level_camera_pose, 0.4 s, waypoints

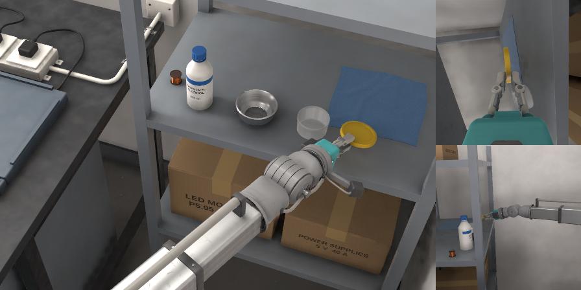R 266 988 858, 67 27 69, -20 96 -19, 9. Camera 1045, 1 76 65, 100 -1 0
R566747465567527569480596481009

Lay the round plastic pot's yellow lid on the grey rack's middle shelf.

R567753464565539566472592473006
